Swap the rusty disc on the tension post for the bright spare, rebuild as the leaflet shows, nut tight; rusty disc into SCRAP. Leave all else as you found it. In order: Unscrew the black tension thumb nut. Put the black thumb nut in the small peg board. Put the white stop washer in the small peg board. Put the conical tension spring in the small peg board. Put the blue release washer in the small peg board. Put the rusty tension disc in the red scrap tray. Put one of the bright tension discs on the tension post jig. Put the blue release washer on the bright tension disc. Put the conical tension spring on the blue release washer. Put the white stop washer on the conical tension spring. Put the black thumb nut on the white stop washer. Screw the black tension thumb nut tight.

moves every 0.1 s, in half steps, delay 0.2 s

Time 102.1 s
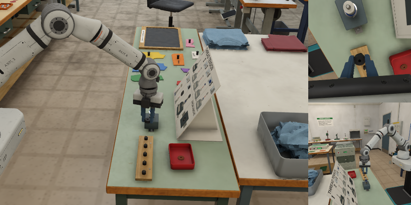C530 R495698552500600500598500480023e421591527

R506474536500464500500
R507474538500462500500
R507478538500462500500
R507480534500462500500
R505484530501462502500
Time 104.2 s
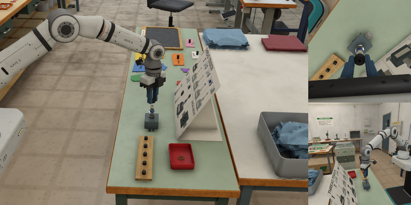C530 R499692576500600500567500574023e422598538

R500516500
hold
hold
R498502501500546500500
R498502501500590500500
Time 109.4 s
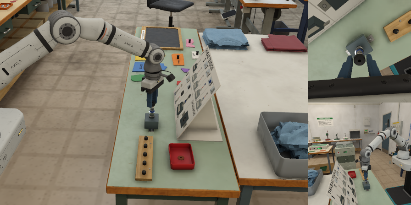C530 R499695576500600500468500405031e423600539

R498498501500388500500
R500500500500388500500
R499498498500388500500
R499500498500386500500
R500498500500386500500
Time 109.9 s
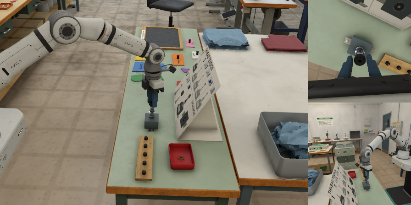C530 R499695576500600500561500421031e423600539

R500500500500388500500
R500500500500388500500
R500500500500388500500
R500498500500386500500
R498500501500386500500
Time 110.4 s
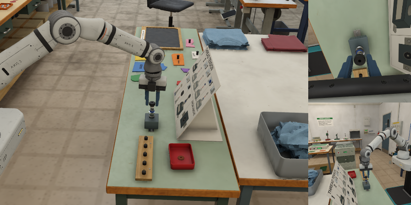C530 R499695576500600500599500517031e423600539

R498500501500388500500
R500500500500388500500
R500498500500388500500
R499500498500386500500
R500500500500410500500
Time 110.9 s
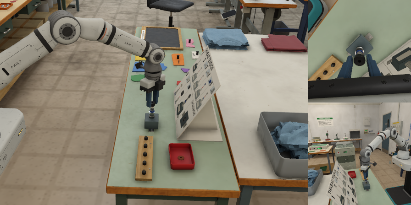C530 R499695576500600500550500587031e423600539

R500500500500452500500
hold
hold
R500498500500500500469
hold
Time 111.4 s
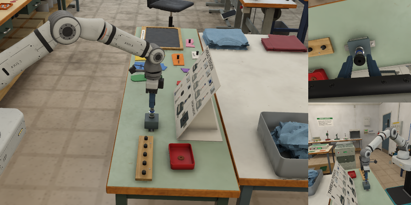C530 R499695576500600500511500599031e423600539

hold
hold
hold
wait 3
R498500501500548500500
R498500501500594500500
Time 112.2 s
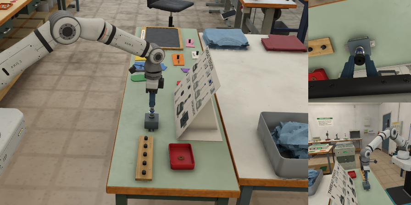C530 R499695576500600500510500599023e423600539

R498500501500618500500
R498500501500620500500
R498500501500620500500
R500500500499620498500
R500500500499620498500
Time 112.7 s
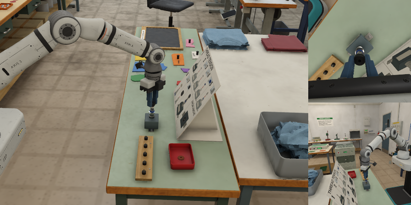C530 R499695576500600500586500551023e423600539

R500500500500620500500
R500500500500622500500
R500500500500622500500
R500500500499620498500
R500500500500620500500
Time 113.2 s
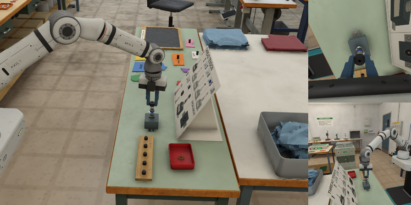C530 R499695576500600500592500460023e423600539

R500500500500620500500
R500500500500620500500
R500500500500620500500
R500500500498620501500
R500500500498620501500
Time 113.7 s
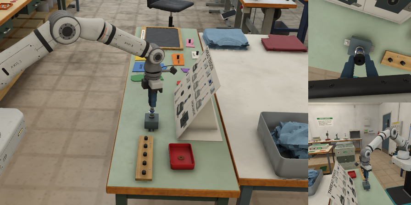C530 R499695576500600500502500400023e423600539

R500500500500622500500
R500500500499622498500
R500500500497620499500
R500500500498620501500
R500500500500620500500
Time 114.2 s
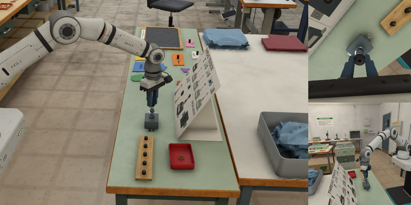C530 R499695576500600500420500440023e423600539

R500500500500620500500
R499500498500620500500
R499500498500620500500
R499500498498614501500
R499500498498574501500
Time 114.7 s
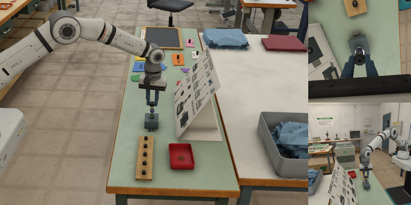C530 R499695576500600500408500539023e423600539

R499500498500532500500
hold
hold
R499500498500498500510
R499500498498498501508
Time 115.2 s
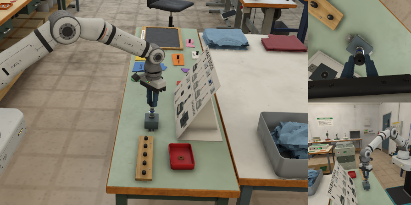C530 R499695576500600501434500575023e423600539

hold
R499500498500500500500
R498500501500492500500
R498500501500456500500
R501500502500416500500
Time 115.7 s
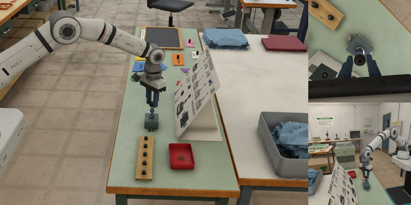C530 R499695576500600500430500572031e423600539

R500498500500392500500
R500498500500388500500
R498498501500388500500
R500500500500388500500
R500500500501386502500
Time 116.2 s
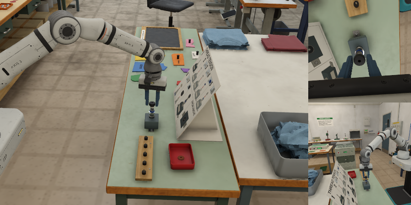C530 R499695576500600500400500497031e423600539

R500500500501386502500
R500500500500388500500
R499500498500388500500
R500498500500386500500
R500498500500386500500
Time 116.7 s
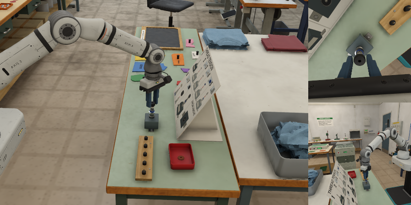C530 R499695576500600500447500415031e423600539

R500500500500388500500
R500500500500388500500
R500500500500388500500
R500498500500386500500
R498498501498386501500
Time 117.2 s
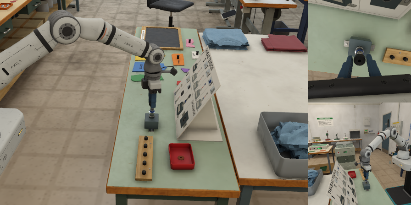C530 R499695576500600500541500409031e423600539

R500498500498388501500
R500500500500388500500
R499500498501388502500
R499500498500386500500
R500500500500386500500
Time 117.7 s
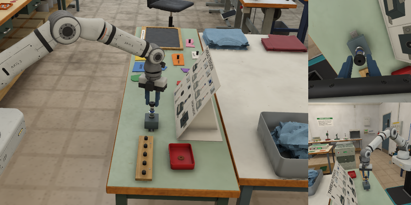C530 R499695576500600500599500483031e423600539

R498500501500388500500
R500498500500388500500
R500500500500388500500
R500500500500386500500
R500500500500386500500
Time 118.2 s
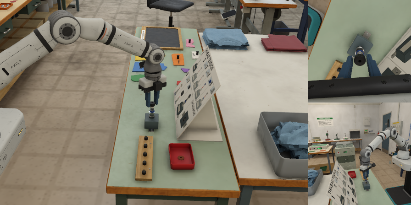C530 R499695576500600500569500573031e423600539

R500498500500394500500
R500498500500432500500
R500500500500472500500
hold
R500500500500500500469
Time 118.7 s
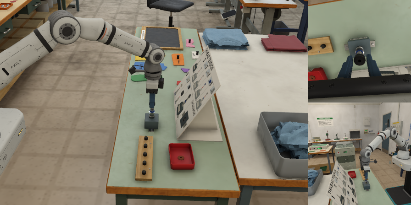C530 R499695576500600500505500600031e423600539

hold
hold
hold
hold
hold
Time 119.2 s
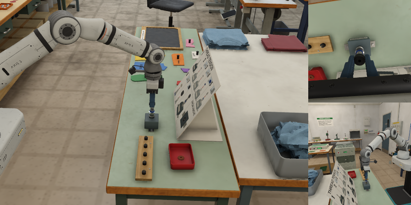C530 R499695576500600500505500600023e423600539

R498500501500546500500
R498500501500592500500
R498500501500618500500
R498500501500620500500
R498500501500622500500
R498500501500620500500
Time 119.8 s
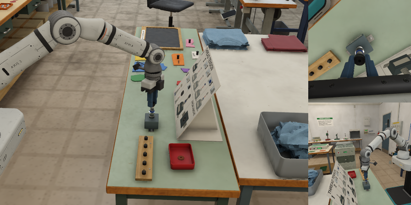C530 R499695576500600500577500564023e423600539

R498500501500620500500
R498500501500620500500
R498500501500622500500
R498500501500620500500
R500500500500620500500
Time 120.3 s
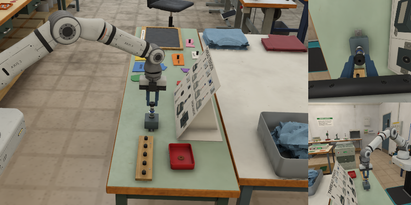C530 R499695576500600500594500466023e423600539

R500500500500620500500
R500500500499622498500
R500500500499620498500
R500500500499620498500
R500500500499620498500
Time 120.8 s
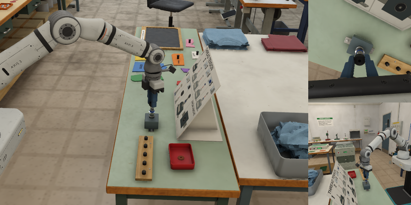C530 R499695576500600500518500402023e423600539

R500500500500620500500
R500500500498620501500
R500500500498620501500
R500500500498622501500
R500500500498622501500
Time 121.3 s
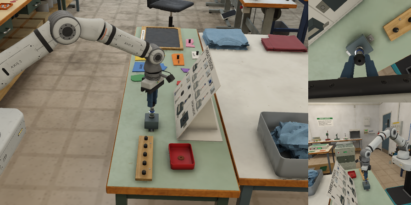C530 R499695576500600500431500428023e423600539

R499500498498620501500
R499500498498620501500
R499500498498620501500
R499500498498620501500
R499500498498612501500
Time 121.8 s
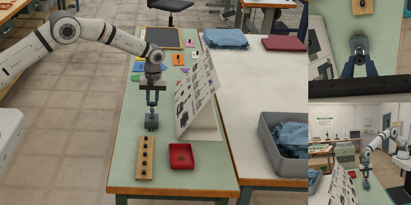C530 R499695576500600500403500524023e423600539

R499500498498574501500
R499500498500532500500
hold
hold
R499500498498500501510
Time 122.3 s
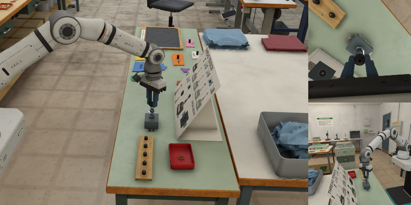C530 R499695576500600500429500571023e423600539

R499500498498500501508
R499500498500498500500
R498498501
R498498501500492500500
R501498502500456500500
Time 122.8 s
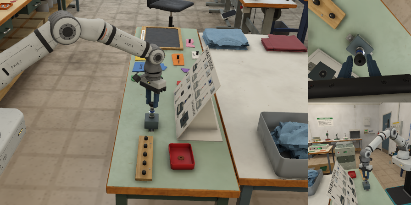C530 R499695576500600500429500570031e423600539

R500500500500416500500
R500500500500392500500
R500500500500388500500
R500498500500388500500
R500500500501388502500
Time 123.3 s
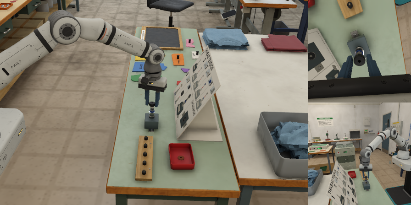C530 R499695576500600500401500511031e423600539

R500498500501386502500
R500500500500386500500
R497500499500388500500
R497500499500388500500
R500498500500388500500
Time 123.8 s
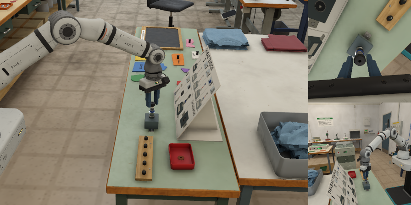C530 R499695576500600500436500423031e423600539

R500498500500386500500
R500498500500386500500
R500500500500388500500
R500500500500388500500
R500500500500388500500
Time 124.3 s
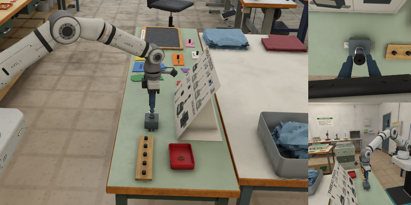C530 R499695576500600500528500404031e423600539

R500500500500386500500
R500500500500386500500
R500500500500388500500
R500498500500388500500
R500498500500388500500
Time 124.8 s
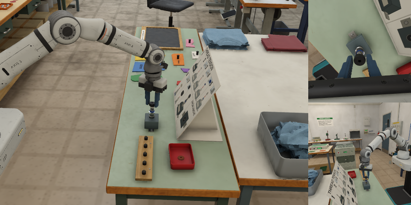C530 R499695576500600500595500470031e423600539

R500500500500386500500
R498500501500386500500
R498500501500388500500
R499498498500388500500
R499500498500388500500
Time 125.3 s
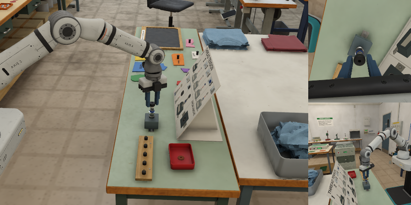C530 R499695576500600500578500563031e423600539

R500500500500386500500
R500500500500394500500
R500498500500430500500
hold
hold
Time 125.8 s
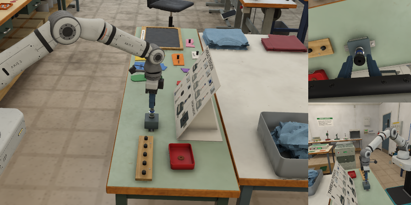C530 R499695576500600500502500600031e423600539

R500500500500500500469
hold
hold
hold
hold
hold
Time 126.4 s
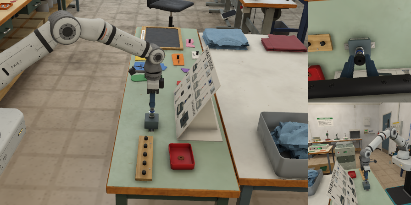C530 R499695576500600500499500600023e423600539

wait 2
R500500500500546500500
R500500500500594500500
R500500500500620500500
R500500500500620500500
R500500500499620498500
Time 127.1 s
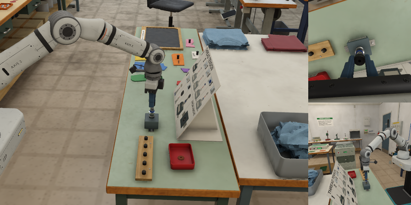C530 R499695576500600500549500587023e423600539

R500500500499620498500
R500500500499620498500
R500500500500620500500
R500500500500620500500
R500500500499620498500
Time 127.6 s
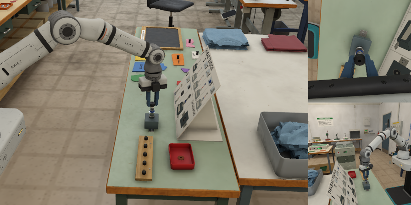C530 R499695576500600500600500502023e423600539

R500500500499620498500
R500500500500620500500
R500500500500620500500
R500500500499620498500
R500500500500622500500
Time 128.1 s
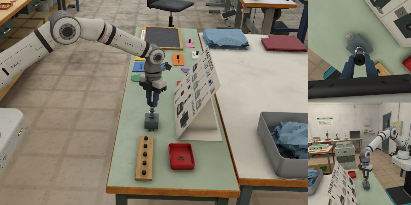C530 R499695576500600500561500421023e423600539

R500500500500622500500
R500500500499620498500
R500500500500620500500
R500500500500620500500
R500500500498620501500
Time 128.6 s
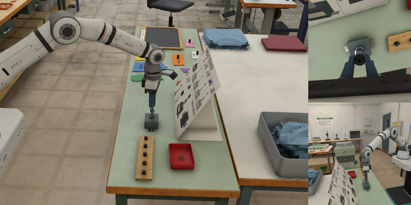C530 R499695576500600500462500408023e423600539

R500500500498620501500
R500500500498622501500
R500500500498622501500
R500500500498620501500
R500500500498620501500
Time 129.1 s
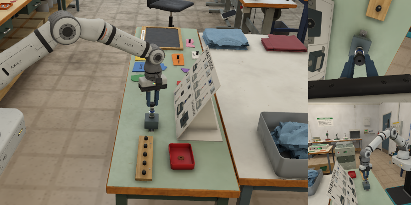C530 R499695576500600500401500487023e423600539

R500500500500612500500
R500500500500574500500
hold
R500500500500506500500
hold
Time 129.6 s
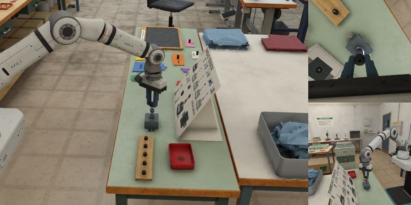C530 R499695576500600501425500566023e423600539

hold
R500500500500500500510
R500500500500500500508
hold
hold
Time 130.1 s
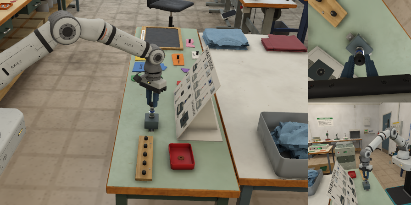C530 R499695576500600501425500566030e423600539

R497500499500476500500
R497500499500434500500
R500498500500402500500
R500498500500390500500
R500500500500388500500
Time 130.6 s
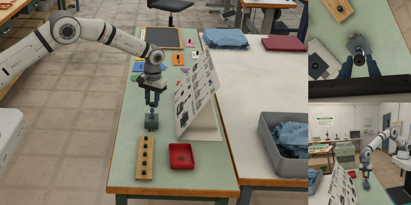C530 R499695576500600500406500534031e423600539

R500500500500386500500
R500498500500386500500
R500498500500386500500
R500500500500388500500
R500500500500388500500
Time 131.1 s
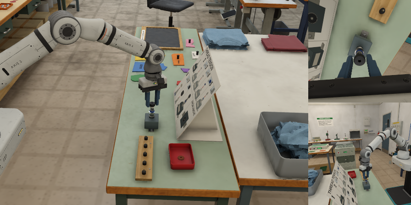C530 R499695576500600500420500440031e423600539

R500500500500388500500
R500498500500386500500
R500498500498386501500
R500500500498388501500
R498500501500388500500
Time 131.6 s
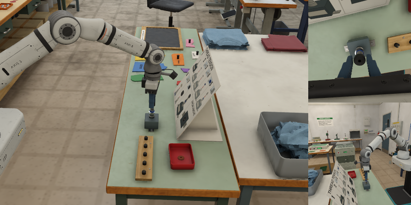C530 R499695576500600500505500400031e423600539

R497500499501388502500
R499498498500386500500
R500500500500386500500
R500500500500386500500
R500500500500388500500
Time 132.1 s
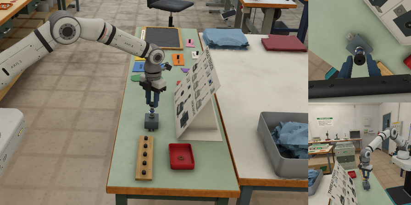C530 R499695576500600500586500449031e423600539

R500500500500388500500
R500500500500388500500
R500498500500386500500
R500498500500386500500
R500500500500388500500
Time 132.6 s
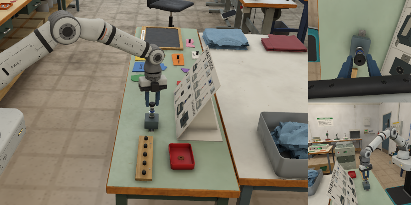C530 R499695576500600500590500543031e423600539

R500500500500388500500
R500500500500388500500
R498498501500386500500
R497500499500410500500
R499500498500452500500
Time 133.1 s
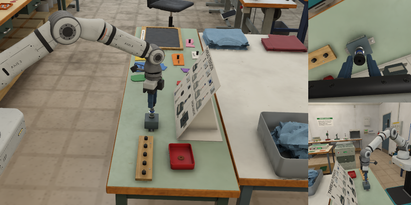C530 R499695576500600500506500600031e423600539

hold
hold
R498500501500500500469
hold
hold
R500498500
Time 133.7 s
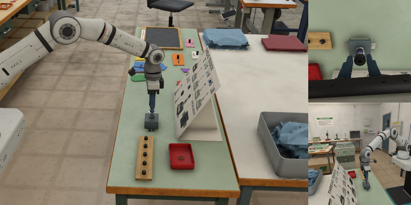C530 R499695576500600500493500600030e423600539

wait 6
R502496499
hold
hold
R502496499500546500500
R502496499500590500500
R502496499500614500500
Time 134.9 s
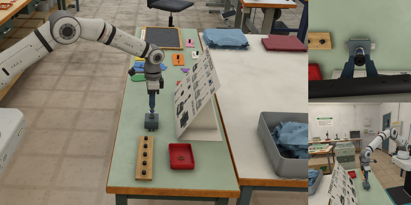C530 R499695576500600500503500600023e423600539

R502496499500616500500
R502496499500618500500
R502496499499618498500
R501496497499616498500
R501496497499616498500
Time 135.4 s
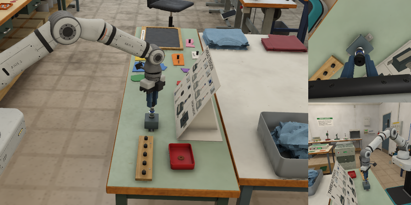C530 R499695576500600500580500560023e423600539

R501496497499616498500
R501496497499616498500
R501496497499616498500
R499496498497618499500
R499496498497616499500
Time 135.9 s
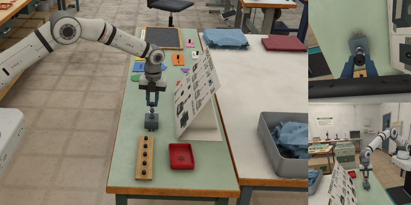C530 R499695576500600500594500465023e423600539

R499496498499616498500
R499496498500616500500
R499496498500616500500
R497496499499614498500
R497496499499616498500
